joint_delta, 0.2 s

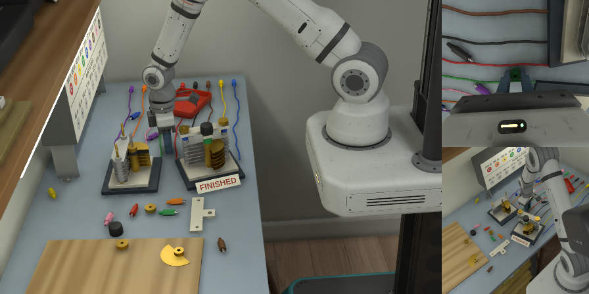R joints 23 46 106 0 28 -31, 538 -204 15, -1 0 -100, -14 99 0, 21. Torso joints 490. Base. Camera 374 1312 924, 1 -85 -52, -100 3 -6

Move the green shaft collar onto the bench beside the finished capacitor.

R500501499500500500494 B500500500
